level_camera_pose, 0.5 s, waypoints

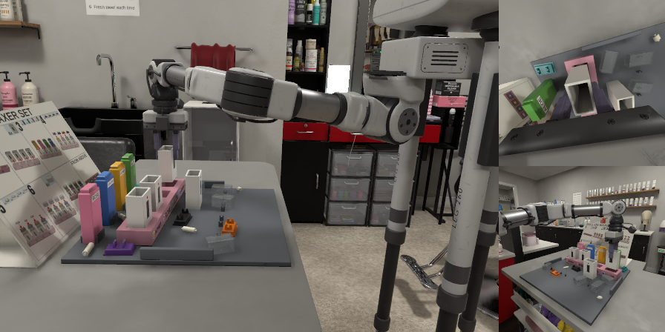R -222 253 1028, 0 100 1, 100 0 -2, 36. Base. Camera 379, 1 26 96, 100 -2 0
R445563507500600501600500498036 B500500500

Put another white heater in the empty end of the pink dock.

R445568507500600500600500498024
